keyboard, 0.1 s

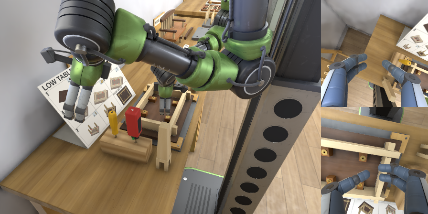R 21 543 674, 0 100 -1, -7 -1 -100, 16, tips 0 -18 129, 12 16 131, -12 16 130. L -184 293 370, -36 93 -2, 1 2 100, 33, tips 0 26 145, 12 -25 146, -12 -25 146. Base. Camera 1413, 0 61 79, 100 0 0

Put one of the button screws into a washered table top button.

R> z33 thumb 0 -17 10 index 0 16 9 middle 0 17 9 L> x1
